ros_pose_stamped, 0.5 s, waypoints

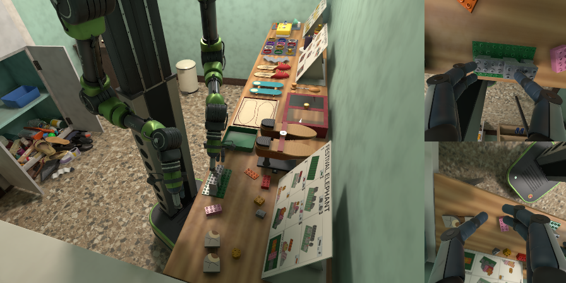R 322 -248 143, 0 0 -100, -77 64 0, 24, tips 0 -21 145, 12 20 146, -12 20 147. L 284 -5 88, 4 4 -100, 44 -90 -2, 64, tips 0 42 145, 12 -39 147, -12 -39 147. Base. Camera 803 -517 869, -54 52 -66, 74 67 -8
right_pose: {position: {x: 0.3222, y: -0.2482, z: 0.1431}, orientation: {x: 0.422, y: -0.906, z: 0.001, w: 0.001}}
right_gripper: {position: 0.0244}
right_thumb: {thumb_x: 0.0000, thumb_y: -0.0214, thumb_z: 0.1451}
right_index: {index_x: 0.0115, index_y: 0.0201, index_z: 0.1463}
right_middle: {middle_x: -0.0115, middle_y: 0.0202, middle_z: 0.1467}
left_pose: {position: {x: 0.2843, y: -0.0054, z: 0.0878}, orientation: {x: -0.974, y: -0.225, z: -0.024, w: 0.015}}
left_gripper: {position: 0.0639}
left_thumb: {thumb_x: 0.0000, thumb_y: 0.0420, thumb_z: 0.1453}
left_index: {index_x: 0.0115, index_y: -0.0390, index_z: 0.1466}
left_middle: {middle_x: -0.0115, middle_y: -0.0390, middle_z: 0.1467}
base: {forward: 0.0000, left: 0.0000, turn_left: 0.000}

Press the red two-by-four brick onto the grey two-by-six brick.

right_pose: {position: {x: 0.3223, y: -0.2482, z: 0.1430}, orientation: {x: 0.422, y: -0.906, z: 0.001, w: 0.001}}
right_gripper: {position: 0.0247}
right_thumb: {thumb_x: 0.0000, thumb_y: -0.0212, thumb_z: 0.1452}
right_index: {index_x: 0.0115, index_y: 0.0193, index_z: 0.1462}
right_middle: {middle_x: -0.0115, middle_y: 0.0205, middle_z: 0.1468}
left_pose: {position: {x: 0.3341, y: 0.0244, z: 0.0958}, orientation: {x: -1.000, y: 0.005, z: -0.016, w: 0.019}}
left_gripper: {position: 0.0395}
left_thumb: {thumb_x: 0.0000, thumb_y: 0.0256, thumb_z: 0.1442}
left_index: {index_x: 0.0115, index_y: -0.0275, index_z: 0.1456}
left_middle: {middle_x: -0.0115, middle_y: -0.0275, middle_z: 0.1456}
base: {forward: -0.0001, left: 0.0000, turn_left: 0.000}
